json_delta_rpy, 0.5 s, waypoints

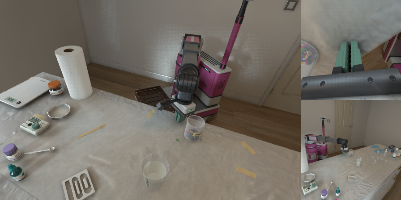R 525 822 13, 0 1 -100, 14 -99 -1, 6. Camera 842 1231 521, -30 -71 -64, -93 36 3

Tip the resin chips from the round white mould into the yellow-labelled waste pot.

{"arm": {"position": {"x": -0.8, "y": 1.4, "z": 42.8}, "rotation": {"roll": 0.1, "pitch": 0.0, "yaw": 0.0}, "grip": 0.08}}
